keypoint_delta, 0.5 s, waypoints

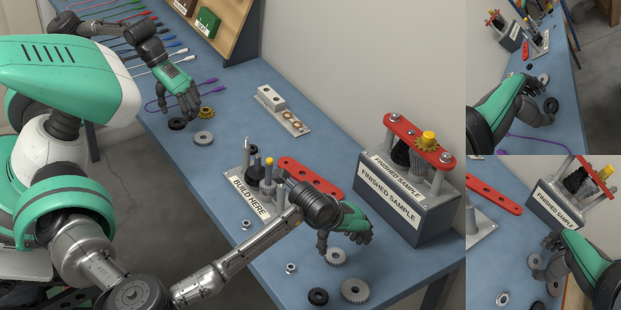R 214 949 787, 1 100 1, 80 -2 60, 58, tips 15 10 125, 21 83 126, 4 83 126, -12 83 122, -27 86 109. L -139 960 1208, 3 100 -2, -80 4 60, 56, tips 15 -11 124, 21 -82 126, 4 -82 125, -12 -83 122, -27 -85 109. Base. Camera 1001, 0 67 74, 100 -1 0

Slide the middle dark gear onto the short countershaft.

R502512497501501500502500498t500500500i500500500m500500500r500499500l500500500 L500500500496500503503500497t500500500i500500500m500500500r500500500l500500500 B500500500
